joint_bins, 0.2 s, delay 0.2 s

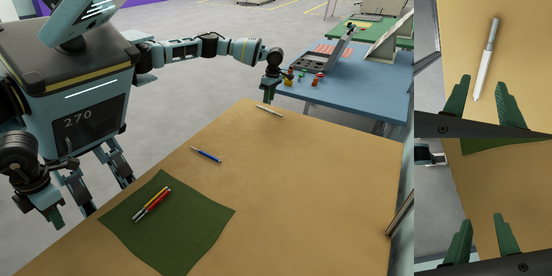R joints 113 65 -82 134 90 -94 -28, 378 -269 918, 1 0 -100, 100 10 1, 31. L joints 116 83 -95 60 93 -83 -29, 404 729 868, 0 0 -100, -9 -100 0, 36. Torso joints 386. Base. Camera 915 -318 1438, -54 61 -58, 76 66 -1

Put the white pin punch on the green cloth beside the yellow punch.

128 128 128 128 128 128 128 71 123 127 127 126 131 133 127 83 128 128 128 128
